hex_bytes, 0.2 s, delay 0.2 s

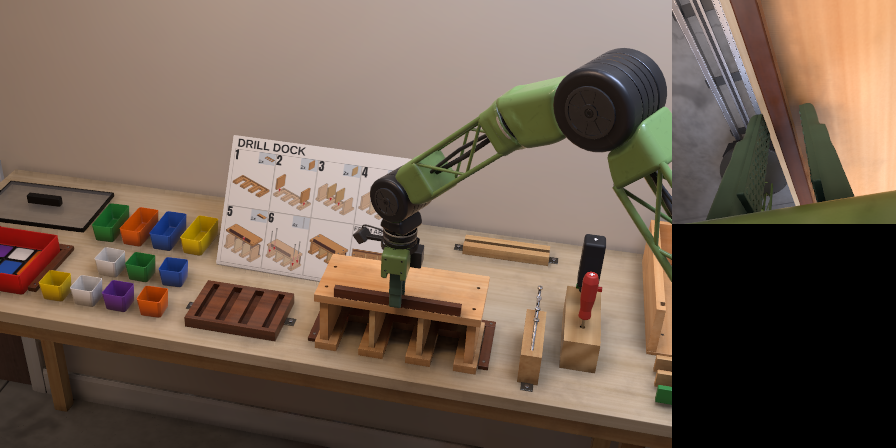R 124 1080 1461, 0 100 0, 25 0 97, 28. Base. Camera 1224, 0 53 85, 100 -1 0

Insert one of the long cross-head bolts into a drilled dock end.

7698077007FD8058DDBBF800800800
